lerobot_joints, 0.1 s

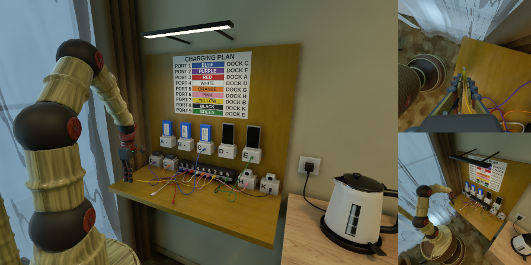R joints -28 4 33 98 6 43 -82, 479 259 67, 0 8 -100, 96 27 2, 9. Torso joints 98. Base. Camera -181 -457 552, 87 42 -26, 43 -90 0
{"j1.pos": -27.7, "j2.pos": 3.6, "j3.pos": 33.0, "j4.pos": 98.1, "j5.pos": 5.9, "j6.pos": 43.3, "j7.pos": -82.1, "grip.pos": 7, "t1.pos": 98.1, "forward.pos": 0.0, "left.pos": 0.0, "turn_left.pos": 0.0}

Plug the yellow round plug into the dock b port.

{"j1.pos": -24.7, "j2.pos": 3.1, "j3.pos": 31.1, "j4.pos": 97.0, "j5.pos": 5.5, "j6.pos": 46.5, "j7.pos": -71.4, "grip.pos": 0, "t1.pos": 98.2, "forward.pos": -0.1, "left.pos": 0.0, "turn_left.pos": 0.0}
